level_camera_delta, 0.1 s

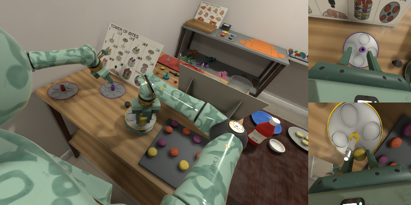R 34 516 398, 0 100 0, 99 0 17, 39. L -179 524 673, 32 87 38, 75 1 -66, 46. Base. Camera 605, 11 70 71, 99 -16 0

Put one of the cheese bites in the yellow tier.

R500502501500500500499 L500500500 B500500500
